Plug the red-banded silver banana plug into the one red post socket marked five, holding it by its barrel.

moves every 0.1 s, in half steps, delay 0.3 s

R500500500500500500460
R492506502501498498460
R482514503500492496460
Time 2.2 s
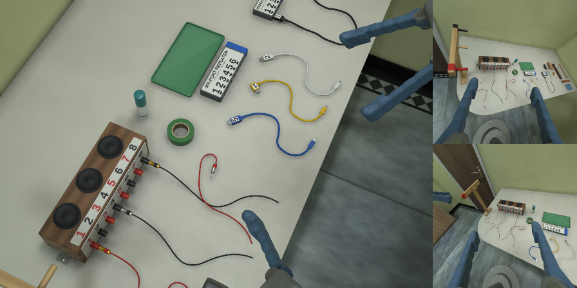C563 R555676370422561487490508599124e646680437 L503679302462567564569474568124e513684194

R464534507502484492500
R446558513503474488500
R434582515506466482460
R427598518507460481460
R427608518509458480460
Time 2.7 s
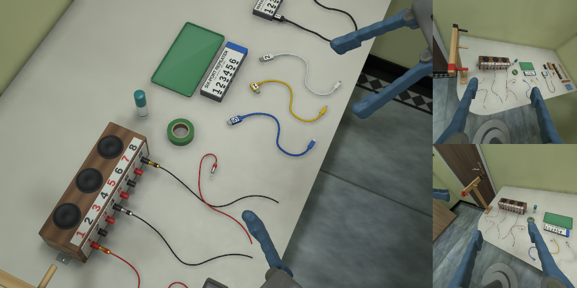C563 R552679371425564483485508599095e645681437 L503679302462567564569474568124e513684194

R427612518511456481460
R430616517513456482460
R433618516513456482460
R435620516514456483473
R437620517516458484500
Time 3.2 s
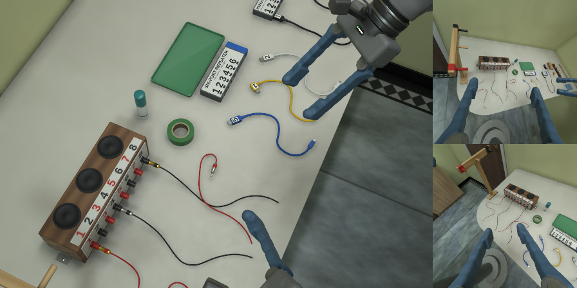C563 R537699374442575468458506591045e638689435 L503679302462567564569474568124e513684194

R439620518518458485500
R439620518520458486500
R442622517521456487500
R443622518520456489500
R446624517522456490500
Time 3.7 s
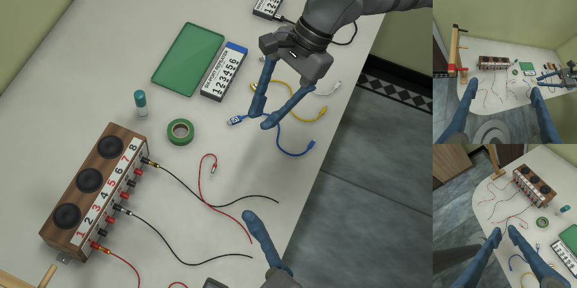C563 R523724377463584461433505574016e625693430 L503679302462567564568474568124e513684194

R448624518524456491500
R450624515523458492500
R454622515524458495500
R462614513520466498500e435528437
R471600511514476499500e452534447
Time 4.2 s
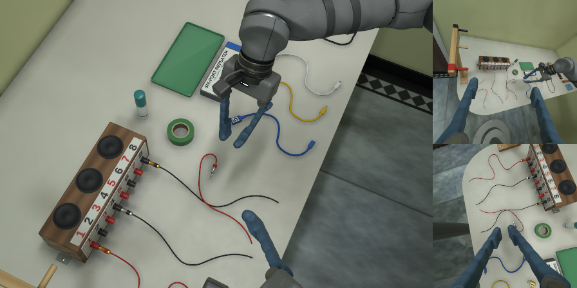C563 R512749381483592465413502549016e607694421 L503679302462567564568474568124e513684194

R481580505510488499500
R489558503
R495536501
R496520502
hold
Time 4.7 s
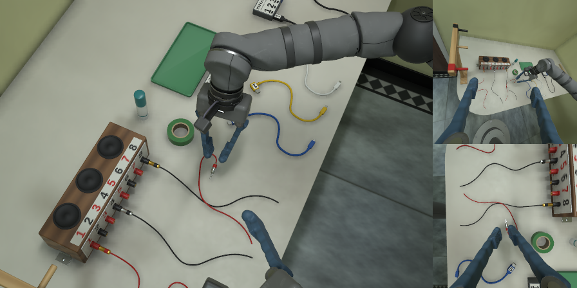C563 R505770383492596472405501531016e594699408 L503679302462567564569474568124e513684194

hold
hold
R500502500
R500510500
R500522500
R498538499
